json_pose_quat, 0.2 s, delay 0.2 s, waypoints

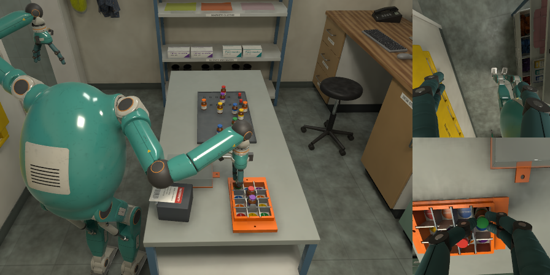R -25 -673 919, 2 -1 -100, 97 26 2, 14, tips 0 -16 145, 12 15 146, -12 16 147. L 376 355 1126, 0 0 -100, 0 -100 0, 126, tips 0 75 145, 12 -74 147, -12 -74 147. Base. Camera -884 -760 1772, 77 19 -61, 24 -97 0
{"right": {"position": [-0.025, -0.673, 0.919], "rotation": [0.010, 0.608, 0.794, 0.004], "gripper": 0.014, "thumb": [0.000, -0.016, 0.145], "index": [0.012, 0.015, 0.146], "middle": [-0.012, 0.016, 0.147]}, "left": {"position": [0.376, 0.355, 1.126], "rotation": [0.001, 1.000, 0.001, 0.000], "gripper": 0.126, "thumb": [0.000, 0.075, 0.145], "index": [0.012, -0.074, 0.147], "middle": [-0.012, -0.074, 0.147]}, "base": [0.000, 0.000, 0.000]}

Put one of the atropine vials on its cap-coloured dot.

{"right": {"position": [-0.025, -0.673, 0.920], "rotation": [0.010, 0.607, 0.795, 0.005], "gripper": 0.020, "thumb": [0.000, -0.019, 0.145], "index": [0.012, 0.018, 0.146], "middle": [-0.012, 0.019, 0.147]}, "base": [0.001, 0.000, 0.000]}
